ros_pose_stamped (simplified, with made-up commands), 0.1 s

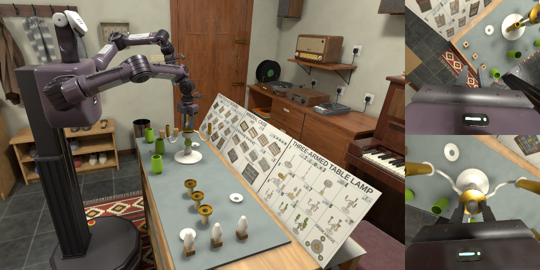R 574 27 215, 0 0 -100, 67 -74 0, 39. L 529 363 370, 17 -11 -98, -53 -85 0, 23. Base. Camera 450 -1202 714, 15 90 -41, 99 -16 1
right_pose: {position: {x: 0.5741, y: 0.0272, z: 0.2149}, orientation: {x: -0.933, y: -0.360, z: -0.001, w: 0.001}}
right_gripper: {position: 0.0386}
left_pose: {position: {x: 0.5286, y: 0.3626, z: 0.3698}, orientation: {x: 0.956, y: -0.273, z: 0.100, w: 0.031}}
left_gripper: {position: 0.0225}
base: {forward: 0.0000, left: 0.0000, turn_left: 0.000}

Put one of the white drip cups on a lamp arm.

right_pose: {position: {x: 0.5747, y: 0.0270, z: 0.2311}, orientation: {x: -0.933, y: -0.360, z: -0.001, w: 0.001}}
left_pose: {position: {x: 0.5347, y: 0.3528, z: 0.3630}, orientation: {x: 0.954, y: -0.281, z: 0.099, w: 0.033}}
left_gripper: {position: 0.0625}
